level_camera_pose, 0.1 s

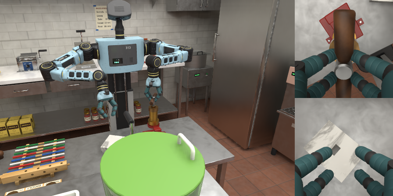R -221 527 1035, 24 86 -44, -89 0 -46, 29, tips 18 -23 131, 19 23 131, -19 23 131, -19 -23 131. L 30 478 1142, 0 100 0, -98 0 21, 13, tips 18 14 129, 19 -15 130, -19 -15 130, -19 15 130. Base. Camera 733, -1 38 92, 100 1 0
R445632509524586456411500454029t500500500i500500500m500500500r500500500 L507620535500600500402500521013t500500500i500500500m500500500r500500500 B500500500

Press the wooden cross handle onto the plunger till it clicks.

Rm500499500 L507619536500600500402500521013t500502500i500498500m500498500r500502500
